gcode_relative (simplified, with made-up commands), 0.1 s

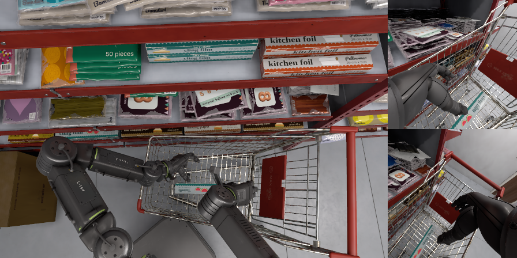R 441 131 1050, 6 26 -96, 79 -60 -11, 70, tips 13 -2 105, 18 81 105, 3 81 105, -10 81 102, -24 82 89. L 379 270 841, 23 -61 -76, -88 -47 12, 70, tips 13 2 105, 20 -81 105, 5 -81 105, -8 -34 55, -18 -33 50. Camera 303 165 1986, 16 19 -97, 78 -63 0

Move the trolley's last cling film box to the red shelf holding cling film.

T1 G91 G1 X3.2 Y1.4 Z-22.9 A2.0 B0.8 C-3.0 S70.0
T2 G91 G1 X2.6 Y-12.3 Z-20.2 A1.4 B2.6 C1.7 S70.0
